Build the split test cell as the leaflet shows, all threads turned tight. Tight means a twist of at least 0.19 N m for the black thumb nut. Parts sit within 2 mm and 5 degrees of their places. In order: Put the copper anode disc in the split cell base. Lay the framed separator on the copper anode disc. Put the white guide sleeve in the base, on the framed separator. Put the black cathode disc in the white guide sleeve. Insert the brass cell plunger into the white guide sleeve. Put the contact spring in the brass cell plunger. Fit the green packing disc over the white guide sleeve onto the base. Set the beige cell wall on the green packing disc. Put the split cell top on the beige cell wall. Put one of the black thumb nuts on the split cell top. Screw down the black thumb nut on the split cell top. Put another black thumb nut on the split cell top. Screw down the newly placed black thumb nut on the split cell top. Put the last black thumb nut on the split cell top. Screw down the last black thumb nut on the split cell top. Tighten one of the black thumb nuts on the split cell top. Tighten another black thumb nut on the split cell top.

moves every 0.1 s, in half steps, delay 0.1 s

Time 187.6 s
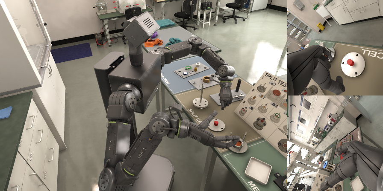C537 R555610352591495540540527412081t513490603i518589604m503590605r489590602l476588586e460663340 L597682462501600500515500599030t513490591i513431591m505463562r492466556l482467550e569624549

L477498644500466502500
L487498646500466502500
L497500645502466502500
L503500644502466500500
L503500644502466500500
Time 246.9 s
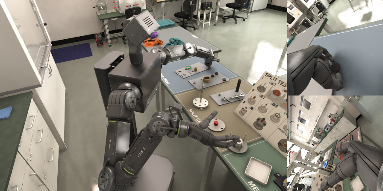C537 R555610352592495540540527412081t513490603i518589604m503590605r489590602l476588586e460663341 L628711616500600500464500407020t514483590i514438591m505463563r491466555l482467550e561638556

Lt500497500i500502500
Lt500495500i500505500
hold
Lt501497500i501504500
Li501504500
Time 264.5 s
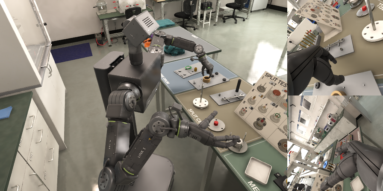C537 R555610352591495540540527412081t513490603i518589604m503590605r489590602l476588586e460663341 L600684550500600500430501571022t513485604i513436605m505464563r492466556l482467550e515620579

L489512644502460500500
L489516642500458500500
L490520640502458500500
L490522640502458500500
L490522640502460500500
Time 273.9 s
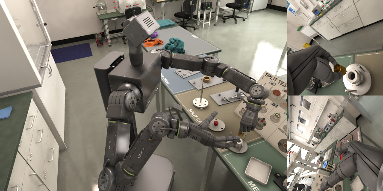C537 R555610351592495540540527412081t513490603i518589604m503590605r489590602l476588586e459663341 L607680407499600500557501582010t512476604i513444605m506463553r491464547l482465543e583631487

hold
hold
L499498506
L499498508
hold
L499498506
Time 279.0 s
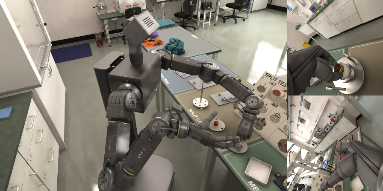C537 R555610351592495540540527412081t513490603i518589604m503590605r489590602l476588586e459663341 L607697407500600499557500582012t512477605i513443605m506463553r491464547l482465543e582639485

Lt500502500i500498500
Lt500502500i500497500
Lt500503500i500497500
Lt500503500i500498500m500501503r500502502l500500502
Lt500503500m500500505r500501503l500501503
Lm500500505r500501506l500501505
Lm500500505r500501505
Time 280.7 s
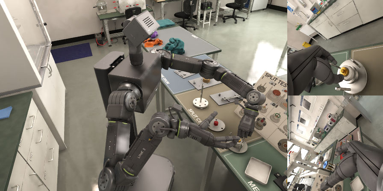C537 R555610351592495540540527412081t513490603i518589604m503590605r489590602l476588586e459663341 L607687407500600499557500582019t512482605i513439605m506463562r492466555l482467550e583635487

L499476504
hold
L500496502
hold
hold
hold
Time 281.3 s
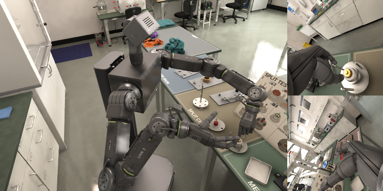C537 R555610351592495540540527412081t513490603i518589604m503590605r489590602l476588586e459663341 L607684407500600499557500582019t512482605i513439605m506463562r492466555l482467550e583634487

Lt500503501i500496501
Lt500512501i499486501
Lt500521500i500478500
Lt500523498i500478497
Lt501517497i501486497
hold
Lt500504499
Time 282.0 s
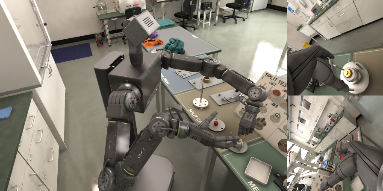C537 R555610351592495540540527412081t513490603i518589604m503590605r489590602l476588586e459663341 L607684407500600499557500582057t513508604i513414605m506463562r492466555l482467550e583634487

hold
hold
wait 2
L495498519500496500500t500495501i500501500
L492498539500488500500t501491500i500507500
L488500573500478500500t500488496i500512493e510492599
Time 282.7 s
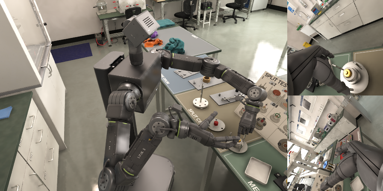C537 R555610351591495540540528412081t513490603i518589604m503590605r489590602l476588586e459663341 L606684409500600500556500583054t513506604i513416605m506463562r492466555l482467550e584634491

L484498601500468500500t500487489i500511490
L480498624500460500500t500488488i500510487
L476498634500456502500t500489491i500509492
L476500638500456502500t501489495i501510496
L476500638500456502500t501494499i501503500e456482649
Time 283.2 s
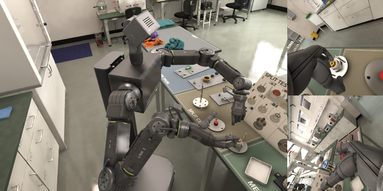C537 R555610352591495540540527412081t513490603i518589604m503590605r489590602l476588586e459663341 L603684433501600500531500595025t513486591i513435592m506463562r492466555l482467550e582631522

L476500638500454502500t500497499i500504499r500500499e442478647
L476498638500454502500t500501500i500502500r500500501
L475500640500454502500t500499500i500503500r500500501
L475498640500456500500t500498500r500500501
L476500638502456500500t500499499i500502499r500500499
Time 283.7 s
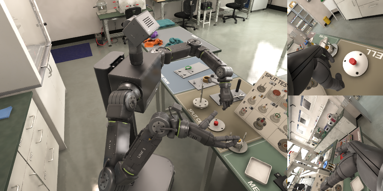C537 R555610352591495540540527412081t513490603i518589604m503590605r489590602l476588586e459663341 L599684461501600499499501600019t514483591i514440592m506463562r492466556l482467550e568627551

L476500638502454500500t500497499i501505498m500500499r500500498l500500499
L478500638502454502500t500501500i500501500m500500501r500500499l500499500
L478500638502454502500t500498500i500502500m499500500
L478498636500456500500t500500501i499498501m500500501r500500501l500500501
L476500636502456500500
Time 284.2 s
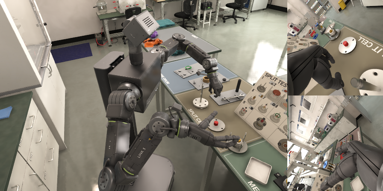C537 R555610352591495540540527412081t513490603i518589604m503590605r489590602l476588586e459663341 L594684490501600499467501594016t514481590i514442591m505463562r492466555l482467550e544623570

L476500636502456500500
L476500636502454502500i500499500e378480539
L476506636500454502500e384484526
L479514632500454500500e390486519
L479530630500454500500e405484511
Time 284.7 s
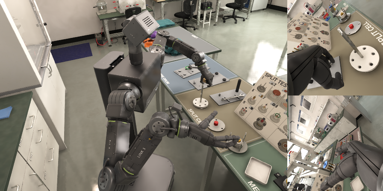C537 R555609352591495540540527412081t513490603i518589604m503590605r489590602l476588586e459663341 L590685518501600499438501578017t514481591i514440591m506463562r492466556l482467550e519619578

L477542628502456500500e418490505
L478550626502456500500
L478554624502456500500
L478552622502456500500
L479550616502458500500
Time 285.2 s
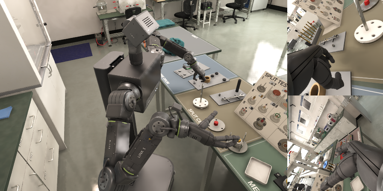C537 R555610352591495540540527412081t513490603i518589604m503590605r489590602l476588586e460663341 L586695544500600500416500555017t514481591i514440591m506463563r492466556l482467550e505617579

L483540594502466500500
L489528569502474500500
L494516539
hold
L497500504500498498500
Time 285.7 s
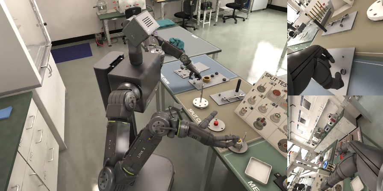C537 R555609352592495540540527412081t513490603i518589604m503590605r489590602l476588586e460663341 L584701558500600500408500539017t514481591i514440591m506463563r492466556l482467550e502617579

L498498500
hold
hold
L500508500
L500516500
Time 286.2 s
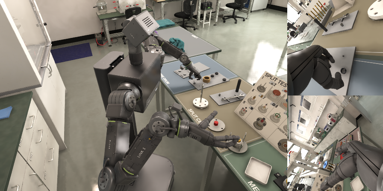C537 R555609352592495540540527412081t513490603i518589604m503590605r489590602l476588586e460663341 L584701558501600500408501539017t514481591i514440591m506463563r492466556l482467550e502617579

L500530498500500502500
L500538498
L500536500
L498528500e510514502
hold
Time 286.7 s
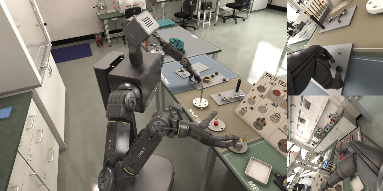C537 R555610352592495540540527412081t513490603i518589604m503590605r489590602l476588586e460663341 L584708558500600500408500539017t514481591i514440591m506463563r492466556l482467550e506619579

hold
L498500500
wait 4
L498498498
L499498496
hold
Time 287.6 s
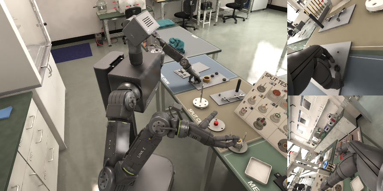C537 R555610352592495540540527412081t513490603i518589604m503590605r489590602l476588586e460663341 L584709558500600500408500539017t514481591i514440591m506463563r492466556l482467550e506620579

hold
L498500500
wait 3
L498500502
L498502502
L497504504
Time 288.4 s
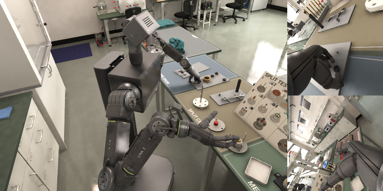C537 R555610352592495540540527412081t513490603i518589604m503590605r489590602l476588586e460663341 L584709558500600500408500539017t514481591i514440591m506463563r492466556l482467550e506620579

L498504502
L498504502
L498506500
L498506500
L498506500
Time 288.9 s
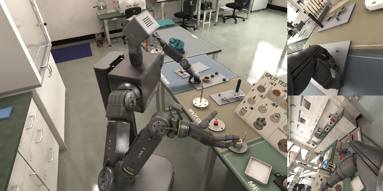C537 R555610352592495540540527412081t513490603i518589604m503590605r489590602l476588586e460663341 L584710558500600500408500539017t514481591i514440591m506463563r492466556l482467550e506620579

L498498500
hold
Lt501500500
hold
hold
hold
